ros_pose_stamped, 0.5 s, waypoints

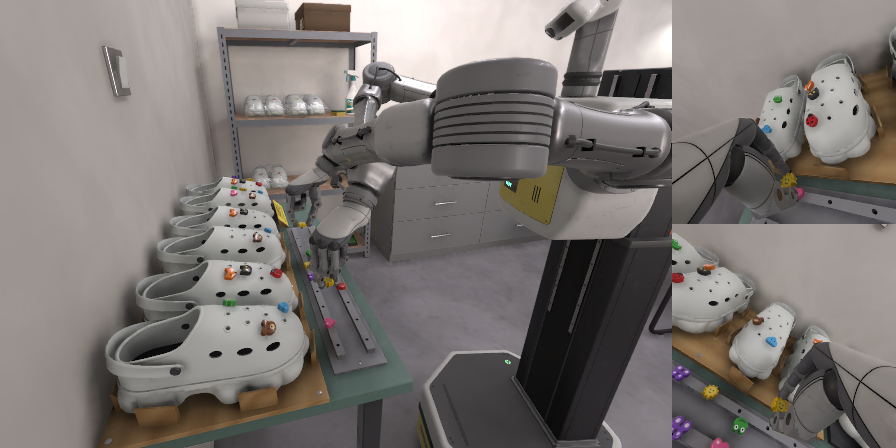R 653 -98 89, 6 6 -100, 98 20 7, 8, tips 16 33 134, 17 67 135, 7 47 72, -11 44 63. L 586 189 91, 6 6 -100, -63 -77 -9, 7, tips 16 -34 134, 17 -68 135, 7 -47 72, -11 -45 63. Camera 586 732 430, -3 -92 -39, -100 3 -1
right_pose: {position: {x: 0.6529, y: -0.0977, z: 0.0894}, orientation: {x: 0.630, y: 0.776, z: 0.042, w: 0.007}}
right_gripper: {position: 0.0078}
right_thumb: {thumb_x: 0.0157, thumb_y: 0.0330, thumb_z: 0.1344}
right_index: {index_x: 0.0168, index_y: 0.0670, index_z: 0.1352}
right_middle: {middle_x: 0.0074, middle_y: 0.0471, middle_z: 0.0717}
right_ring: {ring_x: -0.0109, ring_y: 0.0444, ring_z: 0.0630}
left_pose: {position: {x: 0.5859, y: 0.1894, z: 0.0907}, orientation: {x: -0.941, y: 0.335, z: -0.017, w: 0.040}}
left_gripper: {position: 0.0074}
left_thumb: {thumb_x: 0.0158, thumb_y: -0.0337, thumb_z: 0.1343}
left_index: {index_x: 0.0169, index_y: -0.0677, index_z: 0.1354}
left_middle: {middle_x: 0.0075, middle_y: -0.0470, middle_z: 0.0720}
left_ring: {ring_x: -0.0108, ring_y: -0.0446, ring_z: 0.0632}

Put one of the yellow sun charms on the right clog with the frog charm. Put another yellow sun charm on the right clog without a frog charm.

right_pose: {position: {x: 0.7351, y: -0.0406, z: 0.1366}, orientation: {x: 0.626, y: 0.771, z: 0.115, w: 0.013}}
right_gripper: {position: 0.0000}
right_thumb: {thumb_x: 0.0166, thumb_y: 0.0450, thumb_z: 0.1309}
right_index: {index_x: 0.0183, index_y: 0.0567, index_z: 0.1324}
right_middle: {middle_x: 0.0074, middle_y: 0.0476, middle_z: 0.0687}
right_ring: {ring_x: -0.0109, ring_y: 0.0468, ring_z: 0.0604}
left_pose: {position: {x: 0.6632, y: 0.2599, z: 0.1360}, orientation: {x: -0.939, y: 0.323, z: -0.048, w: 0.106}}
left_gripper: {position: 0.0000}
left_thumb: {thumb_x: 0.0167, thumb_y: -0.0452, thumb_z: 0.1311}
left_index: {index_x: 0.0185, index_y: -0.0560, index_z: 0.1319}
left_middle: {middle_x: 0.0075, middle_y: -0.0480, middle_z: 0.0686}
left_ring: {ring_x: -0.0108, ring_y: -0.0457, ring_z: 0.0603}
